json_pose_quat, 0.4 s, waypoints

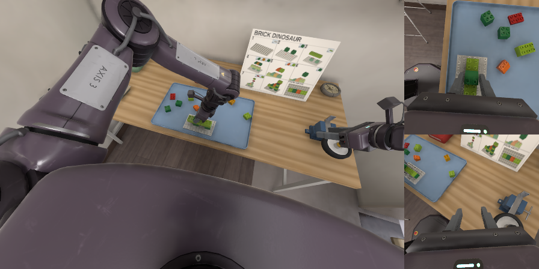R 449 -364 208, 47 33 -82, 56 -83 0, 44. L 494 133 68, 4 42 -91, 100 -9 0, 36. Camera 118 13 633, 45 11 -89, 24 -97 0
{"right": {"position": [0.449, -0.364, 0.208], "rotation": [0.091, -0.912, -0.280, -0.287], "gripper": 0.044}, "left": {"position": [0.494, 0.133, 0.068], "rotation": [0.146, -0.720, -0.660, -0.159], "gripper": 0.036}}

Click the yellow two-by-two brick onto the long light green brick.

{"right": {"position": [0.448, -0.364, 0.209], "rotation": [0.091, -0.911, -0.282, -0.287]}, "left": {"position": [0.493, 0.133, 0.069], "gripper": 0.044}}
